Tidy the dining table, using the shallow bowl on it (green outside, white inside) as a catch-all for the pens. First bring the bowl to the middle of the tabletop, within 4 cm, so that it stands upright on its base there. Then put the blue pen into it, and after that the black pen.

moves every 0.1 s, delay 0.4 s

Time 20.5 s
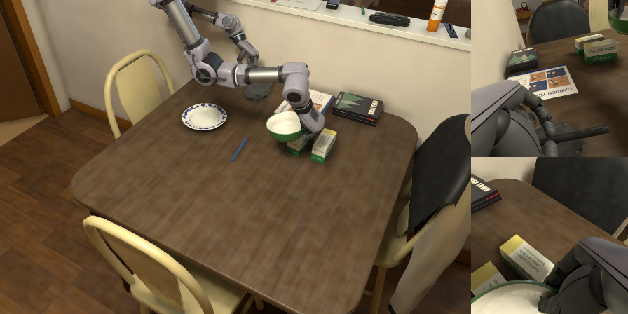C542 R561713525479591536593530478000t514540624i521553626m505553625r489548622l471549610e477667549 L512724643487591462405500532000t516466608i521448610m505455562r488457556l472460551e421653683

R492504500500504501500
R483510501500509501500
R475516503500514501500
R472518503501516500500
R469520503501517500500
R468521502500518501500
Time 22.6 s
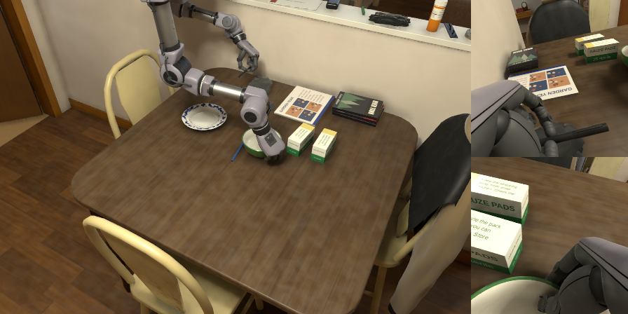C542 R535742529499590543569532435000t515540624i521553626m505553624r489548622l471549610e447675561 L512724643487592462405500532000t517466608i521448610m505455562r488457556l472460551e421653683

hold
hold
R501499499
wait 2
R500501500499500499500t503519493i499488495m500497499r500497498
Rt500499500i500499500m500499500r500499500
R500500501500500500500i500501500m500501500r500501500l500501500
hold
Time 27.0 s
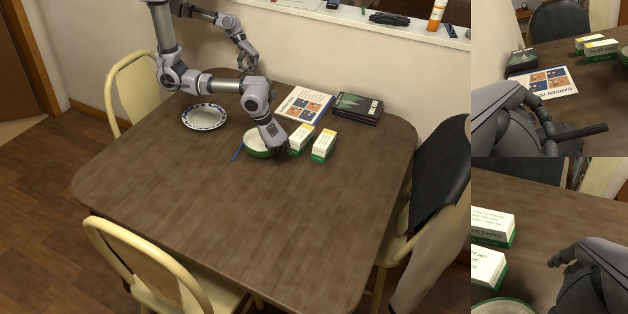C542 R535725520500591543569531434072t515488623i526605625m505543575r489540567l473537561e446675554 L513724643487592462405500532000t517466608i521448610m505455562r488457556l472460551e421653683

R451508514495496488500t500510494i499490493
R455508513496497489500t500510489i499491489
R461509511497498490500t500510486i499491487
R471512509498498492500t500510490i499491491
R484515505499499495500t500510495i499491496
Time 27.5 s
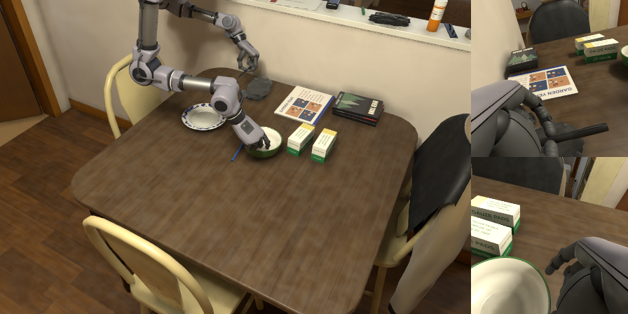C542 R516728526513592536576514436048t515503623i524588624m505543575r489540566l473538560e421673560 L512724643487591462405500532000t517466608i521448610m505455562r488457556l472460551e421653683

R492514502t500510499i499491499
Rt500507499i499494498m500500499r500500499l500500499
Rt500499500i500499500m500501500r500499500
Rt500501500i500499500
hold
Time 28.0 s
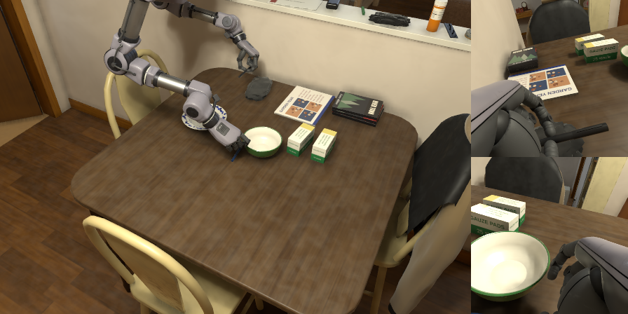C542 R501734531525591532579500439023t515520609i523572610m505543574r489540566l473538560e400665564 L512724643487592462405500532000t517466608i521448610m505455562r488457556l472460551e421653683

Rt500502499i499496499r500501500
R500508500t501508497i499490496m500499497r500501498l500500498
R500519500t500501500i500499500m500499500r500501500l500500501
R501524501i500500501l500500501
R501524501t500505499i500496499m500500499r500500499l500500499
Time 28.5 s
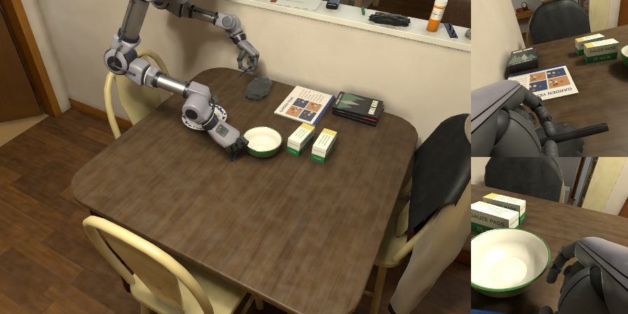C542 R500735531525591532579500439016t516525608i523568609m505544574r489539566l473538559e400665564 L512724643487592462405500532000t517466608i521448610m505455562r488457556l472460551e421653683

R500521500t500500501i500501501m500501500r500499500l500500501
R499518500m500500501l500500501
R500515500r500500501l500500501
R500513500
R500508500
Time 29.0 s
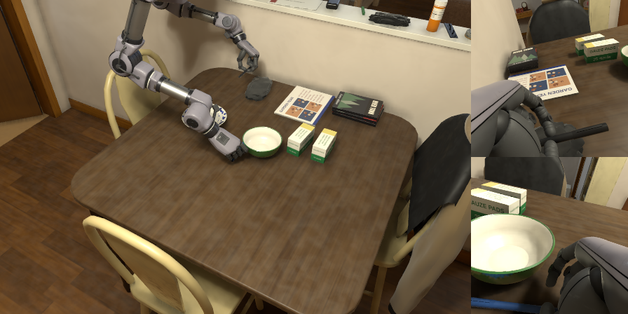C542 R501745531525591532579500439007t516530607i522561608m505543573r489540565l473538558e404667564 L512724643487592462405500532000t517466608i521448610m505455562r488457556l472460551e421653683

hold
hold
Rt498502501
Rt499505500i500496500
Ri500495500
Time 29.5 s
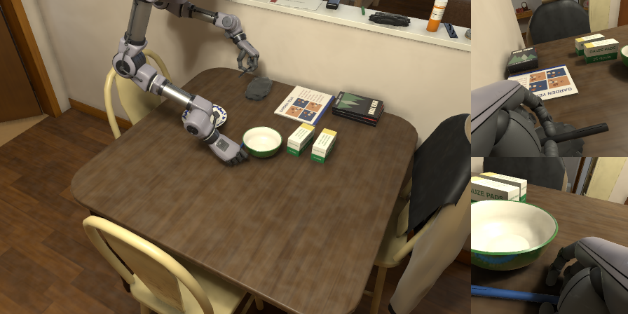C542 R501751531525591533579500439011t517528608i523565609m505543575r489540566l473538560e407668564 L512724643487592462405500532000t517466608i521448610m505455562r488457556l472460551e421653683

Ri500495500
Ri499495500
Rt498502501i499495500
Ri499495500
R500502500t498503501i499495500
Ri500495500
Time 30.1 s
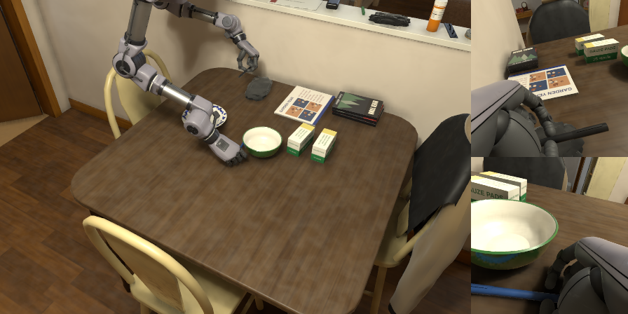C542 R500751531525591533579501439005t517531607i522560610m505543575r489540566l473538560e407668564 L512724643487592462405500532000t517466608i521448610m505455562r488457556l472460551e421653683

Rt499500500i500499499
Rt500509496i499492493m500500498r500500498l500500498
Rt501517492i499485488m500500497r500500497
Rt502522489i499482486m500500497r500500497l500500497
R499497501m500500497r500500497
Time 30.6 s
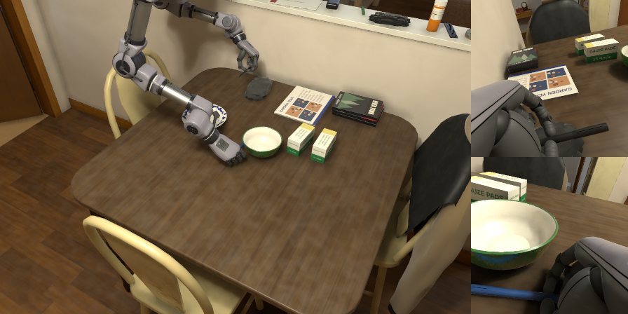C542 R500751531525591532579500438000t517533608i521553610m505543575r489540566l473538560e407668564 L512724643487592462405500532000t517466608i521448610m505455562r488457556l472460551e421653683

R496491502t502522489i499481486m500500497r500500497l500500498
R494483502t502518491i498482488m500500497r500500497l500500498
R494477502t502514494i499486491m500500497r500500497l500500498
R496470501t502509496i499490494m500500497r500501497l500500498
R498464501m500500497r500501497l500501498
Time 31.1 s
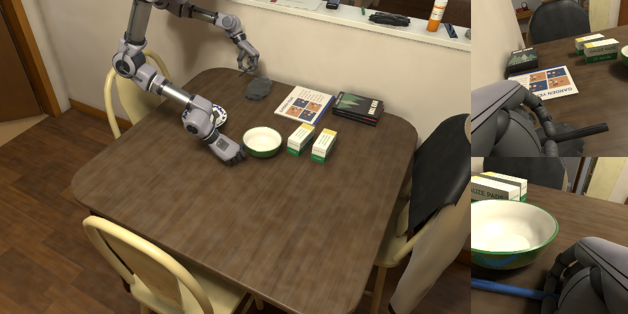C542 R500750531525591532579500439000t516535607i521553609m505543570r489540562l473538556e406668564 L513724643487592462405500532000t517466608i521448610m505455562r488457556l472460551e421653683

R503458500498497500500t502511495i499489493m500500497l500501498
R510454499496493501500t503513493i499487490m500500497r500501498l500501498
R519464498494489501500t503516492i499485489m500501498
R526478497492486501500t504518490i499483487r500502499l500501499
R529490497491485502500t504519490m500501499
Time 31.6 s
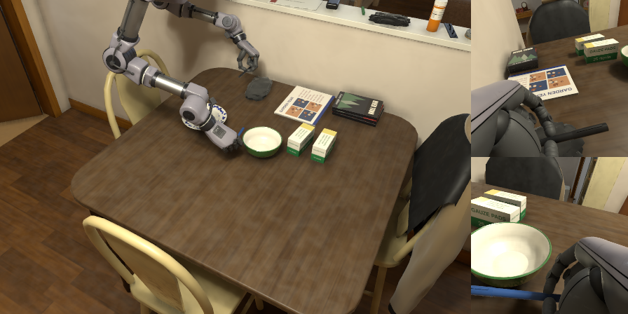C542 R498735532525591532579500439000t515535608i521552610m505543566r488541557l473538553e399664565 L512724643487591462405500532000t517466608i521448610m505455562r488457556l472460551e421653683

R529496496491484502500t503514493i499486490m500501499l500501499 Lt502489494i500509495
R529499496490484502500t502509496i499491494l500501499
R529500496490484502500
R529500497491485502500t502511495i499489493
R527500497491485502500t502510496i499490494
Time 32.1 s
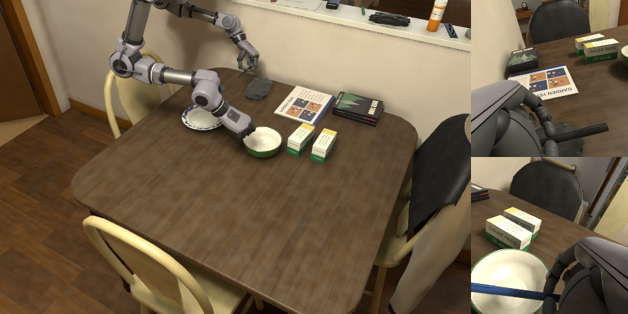C542 R509722530516596523591495458000t515535608i521552610m505545563r488543555l472540551e404667563 L513724643487592462405500532000t517466608i521448610m505455562r488457556l472460551e421653683

R523500497492487501500t502510495i499490493
R519501498493489501500t503510495
R515504499495492501500
R511506499496494501500
R507506499
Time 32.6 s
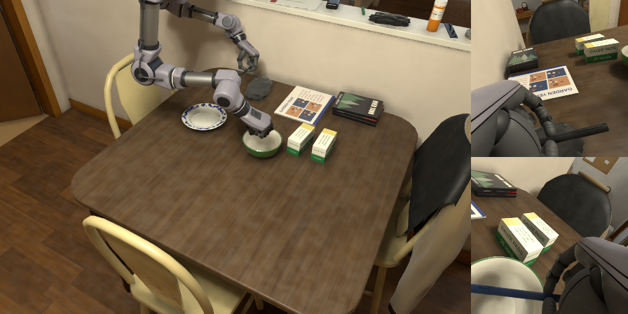C542 R524722528507599510599494487000t515534608i521553610m505545562r488543555l472540550e422673560 L513724643487592462405500532000t517466607i521448610m505455562r488457556l472460551e421653683

R503503499499499500500
R500500500
hold
hold
hold
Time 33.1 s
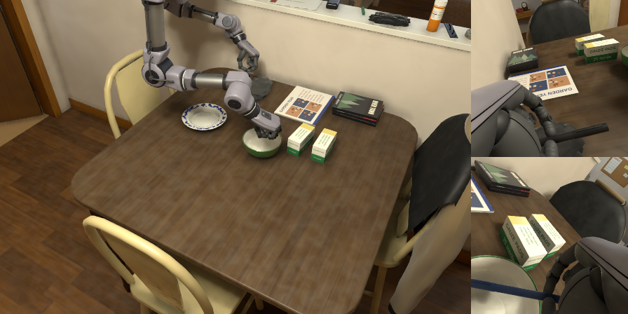C542 R530724527505600503600495499000t516534608i521553610m505545562r488543555l472540550e432675560 L513724643487592462405500532000t517466607i521448610m505455562r488457556l472460551e421653683

R500508500
R500516500
R499519500
R499516500
R500514499
R500513500
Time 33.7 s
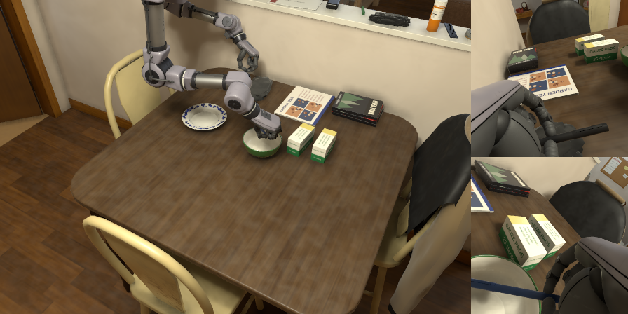C542 R530725527505600503600495499000t516534608i521553610m505545562r488543555l472540550e432675560 L512724643487592462405500532000t517466607i521448610m505455562r488457556l472460551e421653683

R500511500
R500509500
R500505500
hold
hold
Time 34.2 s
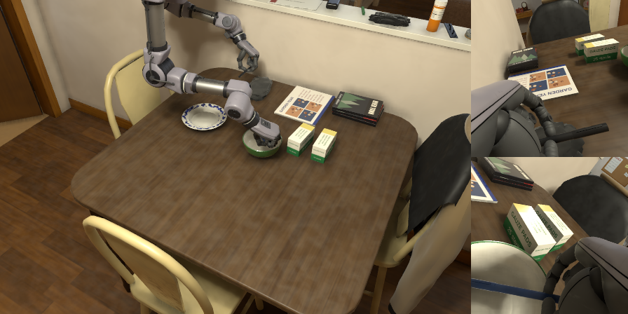C542 R530734527505600503600495499000t516534608i521553610m505545562r488543555l472540550e432675560 L512724643487592462405500532000t517466607i521448610m505455562r488457556l472460551e421653683

R500501500t502508496i500493495
Rt501503499i500497499
Rt500499500i500501500
R500499500
R500498500t500499500
R500497500t500499500i500501500
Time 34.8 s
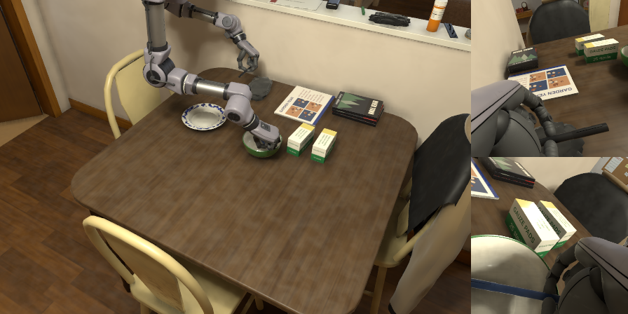C542 R530736527505600503600495499000t516534608i521553610m505545562r488543555l472540550e433675560 L512724643487592462405500532000t517466607i521448610m505455562r488457556l472460551e421653683

R500493500t500497500i500503500
R500487500t500492501i501509499m500499503r500499503l500499503
R500482500t500491501i501512500m500498507r500499505l501498505
R500478500i501509500m500499508r500499505l501498506
R500475500t500499499m500499507r500499505l500499505
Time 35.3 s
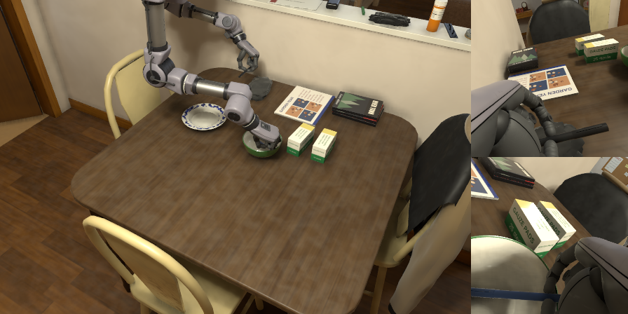C542 R530736527505600503600495499003t516532608i522554610m505545562r488543555l472540550e433675560 L512724643487592462405500532000t517466607i521448610m505455562r488457556l472460551e421653683

R500475500m500500505r500499505l500499504
R500484500t500502500r500498504
R500494500r500499503
hold
Rm500500501
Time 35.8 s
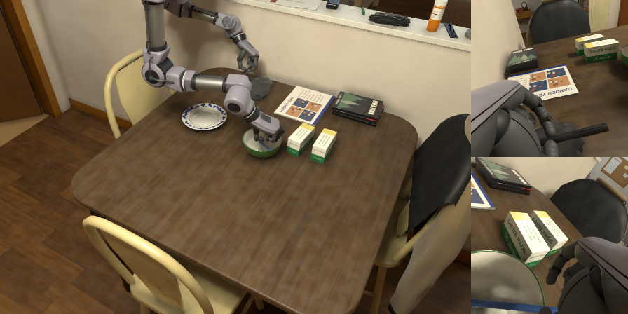C542 R530726527506600502600495499017t516524609i523567610m505543571r488542561l473538557e431675560 L512724643487592462405500532000t517466607i521448610m505455562r488457556l472460551e421653683

B500499499
B502497493
B506492481
B509486467
B512481454
B515477444
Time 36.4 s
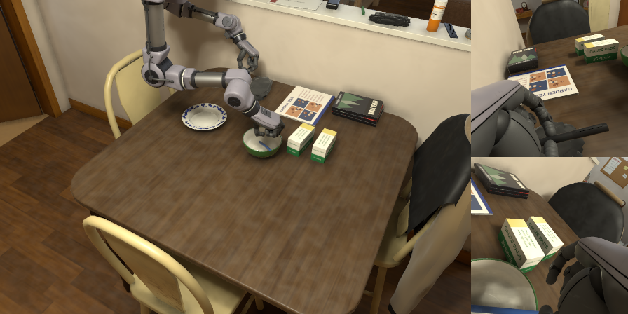C542 R530722527505600503600495499015t516525609i523567610m505543574r489540566l473537559e431675560 L513724643487592462405500532000t517466607i521448610m505455562r488457556l472460551e421653683

B517472434
B519469428
B520468425
B519469425
B519469426
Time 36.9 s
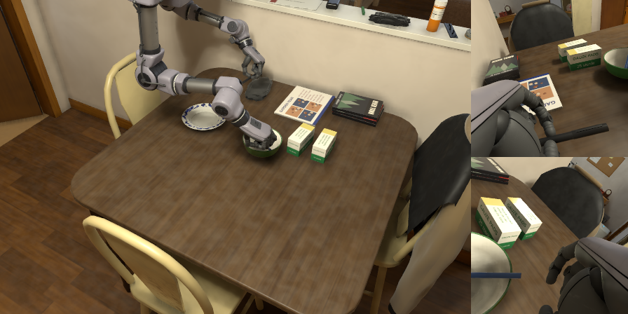C542 R519722508506600502599495486015t516526609i523567610m505543574r489540566l473537559e426675554 L517724626482592464410500544000t517466607i521448610m505455562r488457556l472460551e432653677

B518471431
B516474438
B513478447
B510483459
B508489472
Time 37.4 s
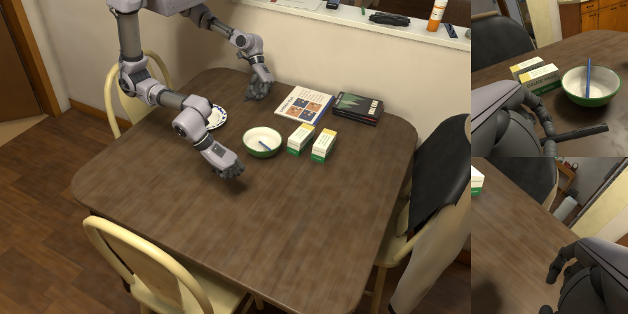C542 R490721473506600501591494460015t516526609i523567610m505543574r489540566l473537559e413675543 L521724587473592470426500567000t517466607i521448610m505455562r488457556l472460551e452653660

B504494486
hold
hold
hold
hold
